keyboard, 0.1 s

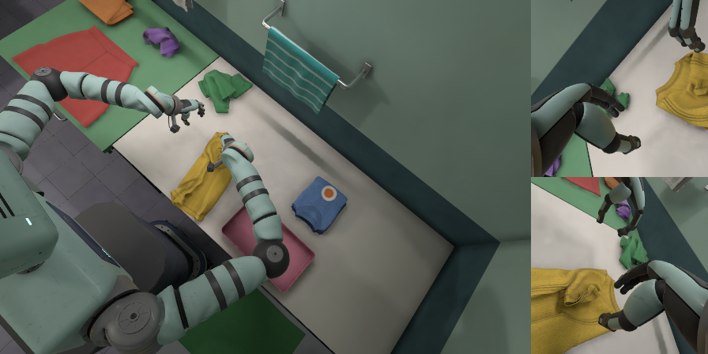R -46 922 386, -4 100 -1, -21 0 98, 43, tips 13 11 104, 18 67 105, 4 67 105. L -164 919 507, 3 100 -3, -73 0 -69, 43, tips 13 -11 105, 18 -68 105, 4 -67 105. Base. Camera 1037, 9 95 31, 100 -10 0

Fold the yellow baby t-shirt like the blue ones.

R> d7 f8 w8 e3 j1 L> d11 f8 k1 e1
